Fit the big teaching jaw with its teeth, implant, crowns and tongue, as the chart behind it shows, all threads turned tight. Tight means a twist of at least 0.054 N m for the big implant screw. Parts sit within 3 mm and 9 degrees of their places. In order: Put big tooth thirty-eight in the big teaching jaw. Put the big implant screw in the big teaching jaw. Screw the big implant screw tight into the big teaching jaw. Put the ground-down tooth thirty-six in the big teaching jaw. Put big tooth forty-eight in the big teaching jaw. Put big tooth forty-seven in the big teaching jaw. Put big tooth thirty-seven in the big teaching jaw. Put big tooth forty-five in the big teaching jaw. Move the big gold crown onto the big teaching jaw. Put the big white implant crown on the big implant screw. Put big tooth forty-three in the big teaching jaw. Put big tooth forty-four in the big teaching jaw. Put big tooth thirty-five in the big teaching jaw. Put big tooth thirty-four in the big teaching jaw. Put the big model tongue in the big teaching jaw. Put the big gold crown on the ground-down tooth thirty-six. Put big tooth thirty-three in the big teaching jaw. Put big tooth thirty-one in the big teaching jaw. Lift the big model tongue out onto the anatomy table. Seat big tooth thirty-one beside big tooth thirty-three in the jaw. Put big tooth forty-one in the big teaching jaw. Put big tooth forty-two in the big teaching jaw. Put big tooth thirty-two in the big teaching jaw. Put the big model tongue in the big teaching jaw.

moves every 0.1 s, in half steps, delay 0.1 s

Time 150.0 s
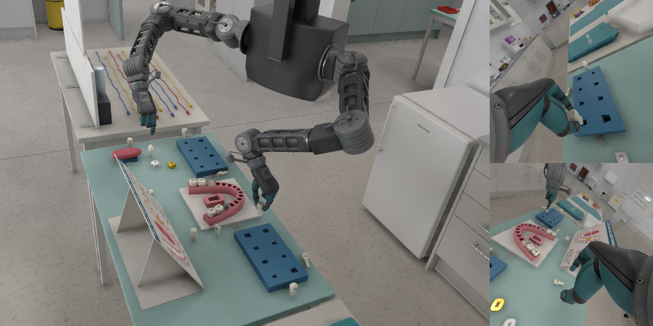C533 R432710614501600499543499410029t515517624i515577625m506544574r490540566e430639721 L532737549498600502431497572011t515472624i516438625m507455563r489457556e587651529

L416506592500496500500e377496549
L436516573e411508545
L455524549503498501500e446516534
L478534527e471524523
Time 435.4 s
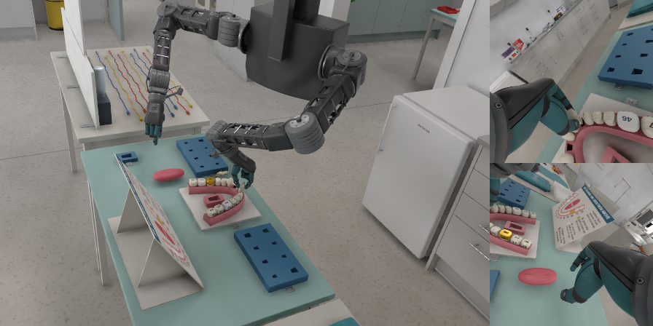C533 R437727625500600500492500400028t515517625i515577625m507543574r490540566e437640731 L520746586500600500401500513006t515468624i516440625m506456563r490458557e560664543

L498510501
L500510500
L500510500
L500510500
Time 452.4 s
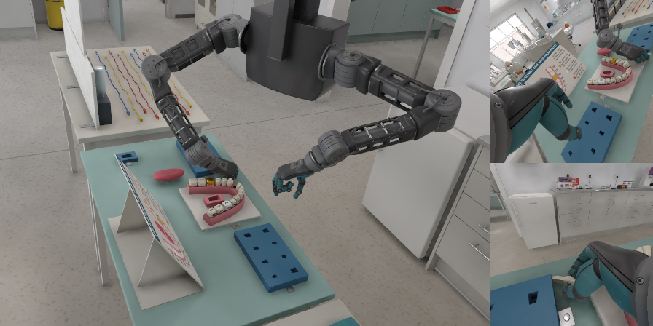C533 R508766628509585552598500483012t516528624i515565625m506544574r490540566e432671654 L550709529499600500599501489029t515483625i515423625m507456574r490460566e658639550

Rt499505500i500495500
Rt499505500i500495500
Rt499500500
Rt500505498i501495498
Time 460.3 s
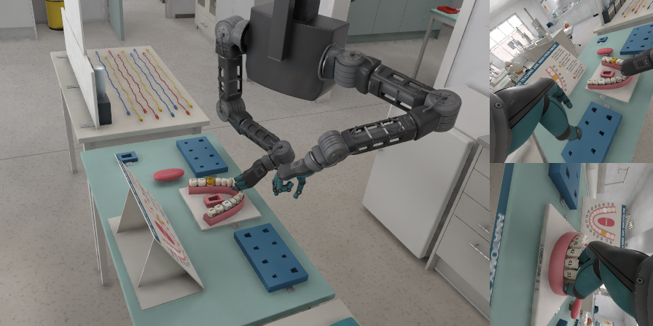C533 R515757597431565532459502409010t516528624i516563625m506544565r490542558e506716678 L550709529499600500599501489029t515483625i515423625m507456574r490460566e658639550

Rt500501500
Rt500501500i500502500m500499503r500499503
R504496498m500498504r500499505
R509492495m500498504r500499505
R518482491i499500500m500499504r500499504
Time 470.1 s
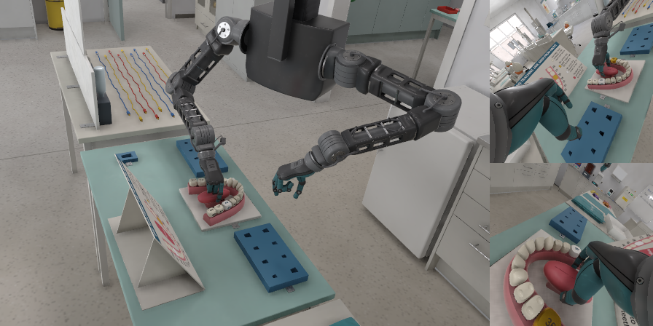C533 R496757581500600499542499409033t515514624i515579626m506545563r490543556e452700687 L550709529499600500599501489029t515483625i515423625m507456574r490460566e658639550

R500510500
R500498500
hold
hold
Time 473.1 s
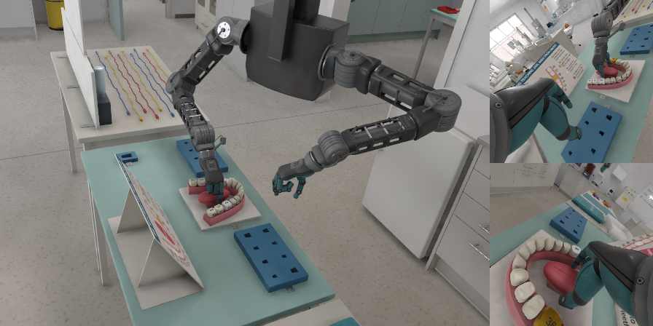C533 R496754582500600499542499409041t515508624i515585626m506543573r490541565e451700687 L550709529499600500599501489029t515483625i515423625m507456574r490460566e658639550

R488434506t500505500i500496500
R468424516
R446424527i500496500
R423432539t500504500i500495500
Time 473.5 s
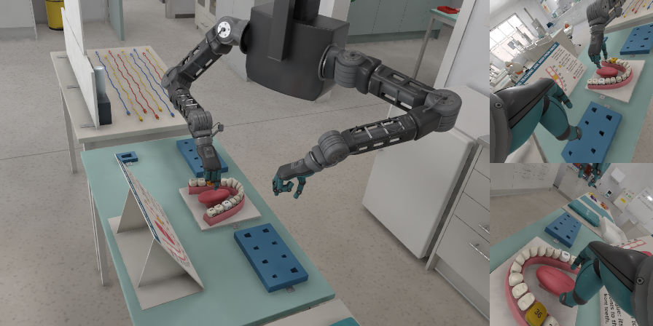C533 R491741584500600499542499409035t515512624i515581626m506544574r490540566e447696689 L550709529499600500599501489029t515483625i515423625m507456574r490460566e658639550

R408442549
R396446555t500499500i500499500
R390446558t501504500i501494499m500500499r500500499
R391448555t500499500i500499500m501500500r499500500
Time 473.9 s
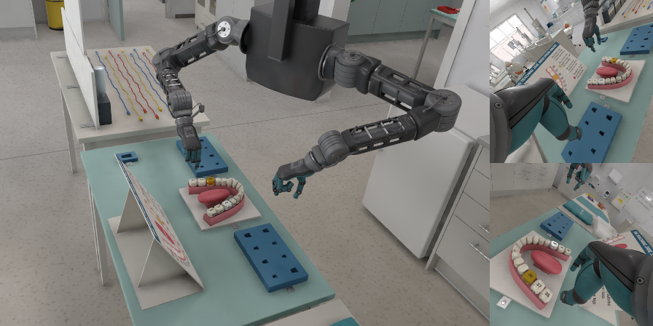C533 R471728594500600499542499409031t515514624i515578626m506544574r490540566e436681701 L550709529499600500599501489029t515483625i515423625m507456574r490460566e658639550

R395450553t500504500i500495500m500500499r500500499
R393450554t500501500i500502500m500500501r500500501
R391448555t500501500
R402452550
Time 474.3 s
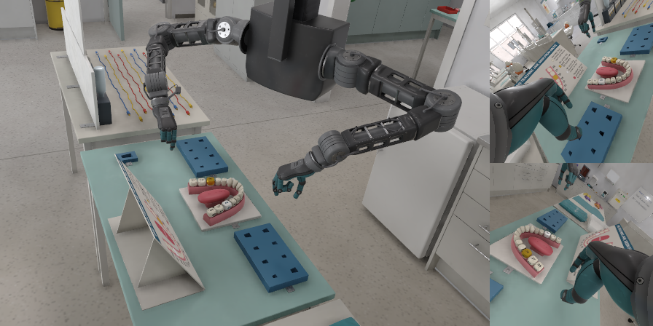C533 R448717606500600499542499409027t515517624i515575625m506544574r490540566e430658714 L550709529499600500599501489029t515483625i515423625m507456574r490460566e658639550

R421462542502500499500
R446474530
R464482518
R482492509
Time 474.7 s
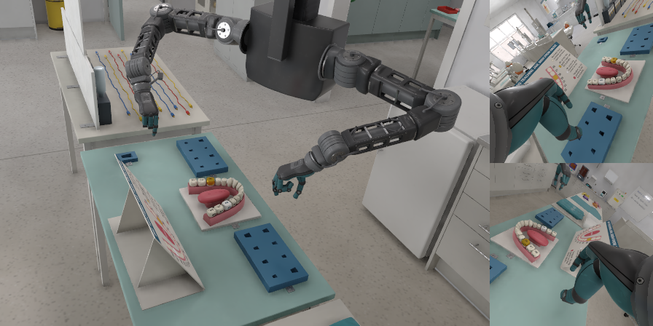C533 R433710614500600499542499409028t515517624i515577625m506544575r490540566e430641721 L550709529499600500599501489029t515483625i515423625m507456574r490460566e658639550

hold
hold
R502500499
hold
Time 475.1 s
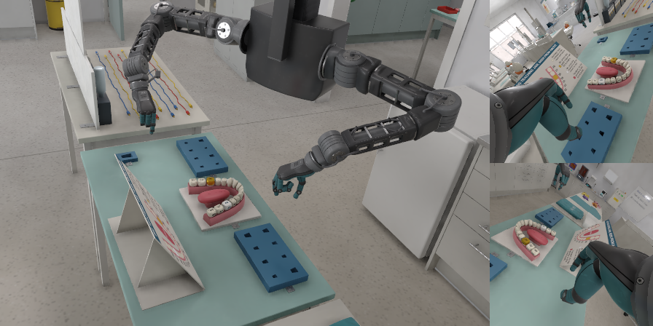C533 R431709614500600500542500409028t515517624i515577625m506544575r490540566e430639721 L550709529499600500599501489029t515483625i515423625m507456574r490460566e658639550

hold
hold
hold
hold
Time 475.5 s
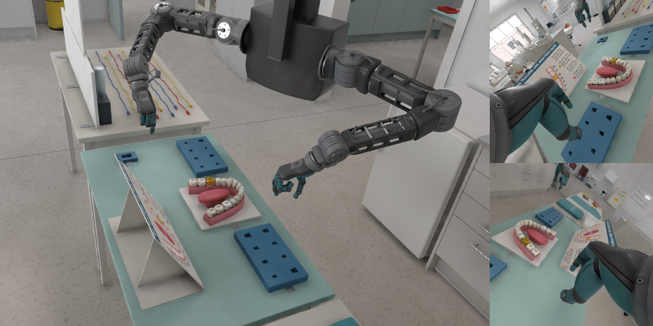C533 R431709614500600500542500409028t515517624i515577625m506544575r490540566e430639721 L550709529499600500599501489029t515483625i515423625m507456574r490460566e658639550

hold
hold
hold
hold
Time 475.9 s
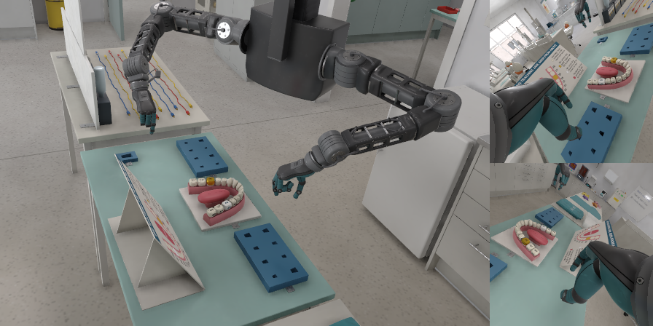C533 R431709614500600500542500409028t515517624i515577625m506544575r490540566e430639721 L550709529499600500599501489029t515483625i515423625m507456574r490460566e658639550

done
